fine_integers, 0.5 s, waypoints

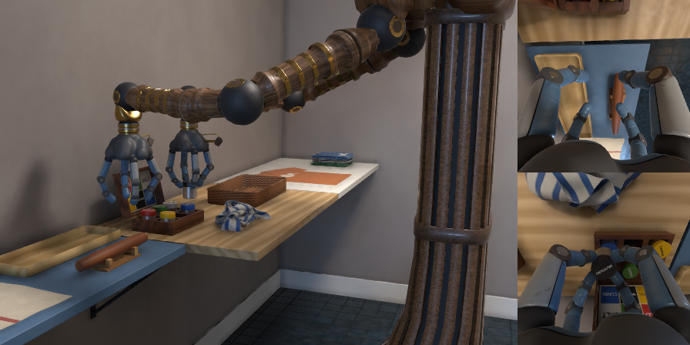R 731 93 135, -1 0 -100, 72 69 -1, 43, tips 0 -31 178, 31 0 177, 0 31 178, -31 0 177. L 752 423 147, 0 0 -100, -72 -69 0, 79, tips 0 50 179, 50 0 179, 0 -49 179, -49 0 178. Base. Camera -209 1913 494, 35 -92 -16, -93 -36 1
73057,9268,13464,-12348,-28823,117,4254,0,-3099,17753,3102,-31,17721,11,3115,17770,-3132,-11,17729,75168,42294,14720,28895,-12321,-9,7927,0,4952,17909,5019,-25,17928,-5,-4935,17868,-4937,14,17850,0,0,0

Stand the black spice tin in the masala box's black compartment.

73297,17331,10739,-12344,-28869,-29,2744,0,-2602,17542,2397,-16,17363,-16,2246,17408,-2365,-13,17380,75136,42310,14688,28891,-12324,-2,7976,0,4982,17854,5010,-16,17934,-5,-4943,17838,-4972,14,17859,-2,-8,0
